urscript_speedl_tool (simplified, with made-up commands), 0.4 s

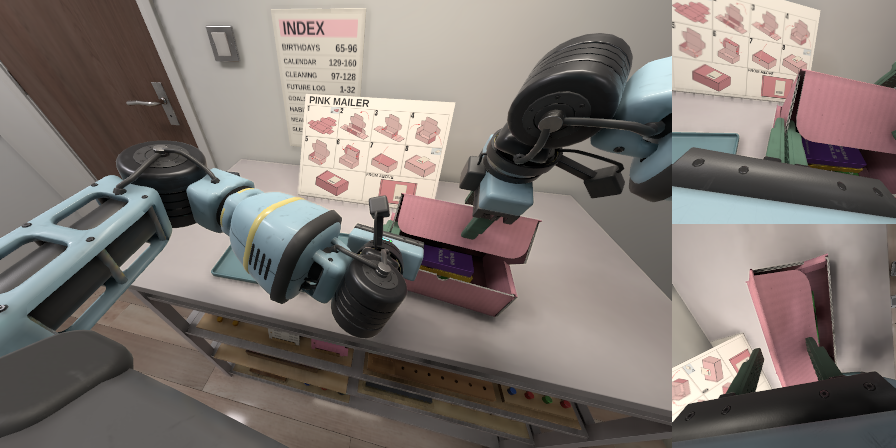R 232 245 293, 12 94 31, -33 34 -88, 59. L 110 301 321, 36 31 88, 92 3 -38, 2. Base. Camera 426, 0 67 74, 100 0 0

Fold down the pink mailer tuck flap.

right: speedl(in_tool([0.001, -0.001, 0.002, 0.00, -0.01, -0.01]), a=5)
right: rq_move(134)
left: speedl(in_tool([0.000, 0.000, 0.000, 0.00, 0.00, 0.00]), a=5)
left: rq_move(248)
set_base([0.000, 0.000, 0.000])
